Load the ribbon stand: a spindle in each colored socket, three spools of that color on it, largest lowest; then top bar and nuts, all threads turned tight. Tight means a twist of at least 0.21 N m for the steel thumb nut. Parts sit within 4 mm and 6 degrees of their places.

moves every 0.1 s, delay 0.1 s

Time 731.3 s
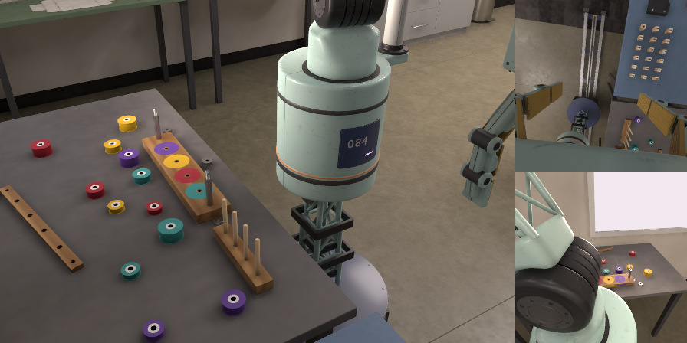C533 R588597391500600500411500454176e569432476

hold
B498500500
B492500500
B484500500
B476500500
B469499499
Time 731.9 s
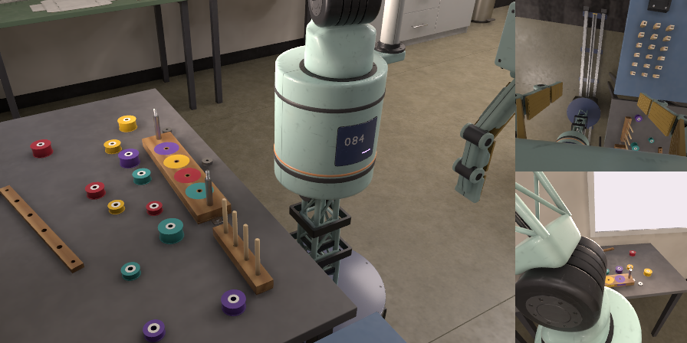C533 R586597395500600500411500454176e567432478

B462499499
B455500499
B450500500
B445499500
B441499499
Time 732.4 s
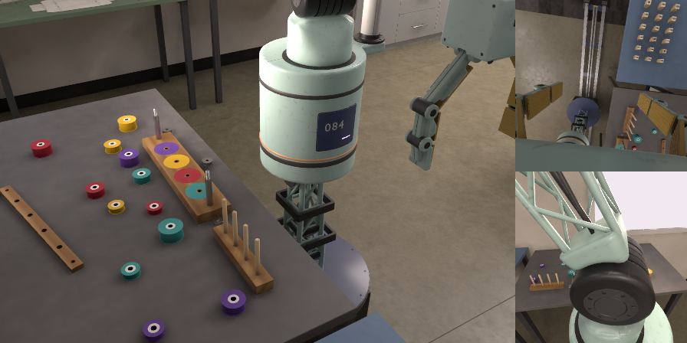C533 R575597416500600500411500454176e557432497

B437499499
B435499499
B434499499
B433499499
B433499500
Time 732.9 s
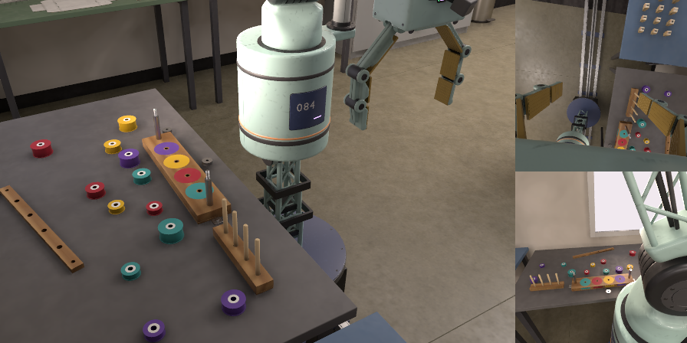C533 R558597446500600500411500454176e540432527

B434499500
B436499499
B440499499
B444499499
B449499499
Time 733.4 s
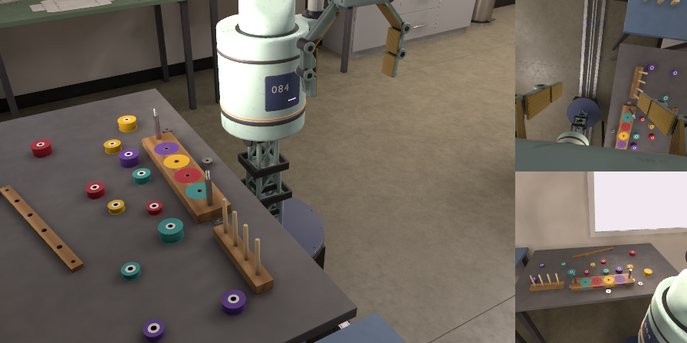C533 R541597477500600500411500454176e524432558

B454499500
B460499500
B467500500
B474500499
B482499499
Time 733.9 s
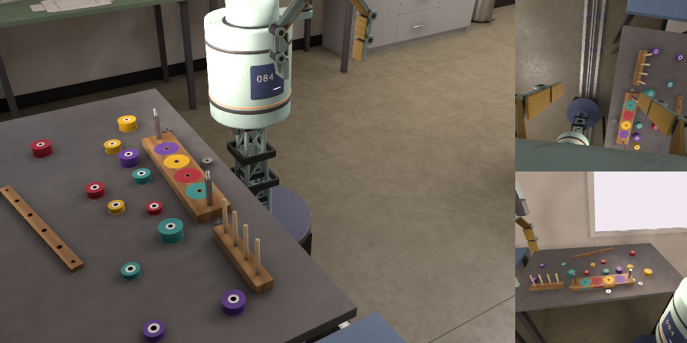C533 R531597496500600500411500455176e512432579

B490500500
hold
hold
hold
hold
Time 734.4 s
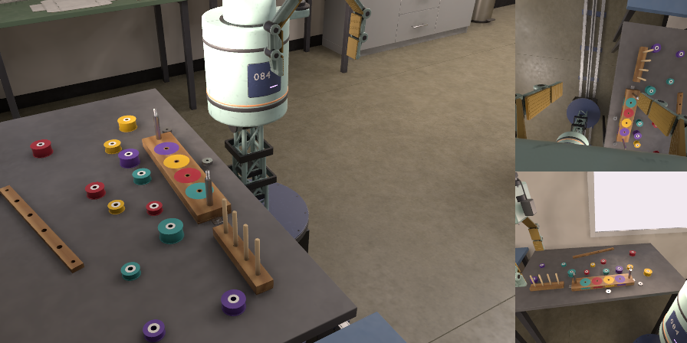C533 R529597499500600500411500455176e510432584

R493507496500500500460
R484516490500500500460
R475526484500500500460
R469532481500500500460
R465536479499500500460
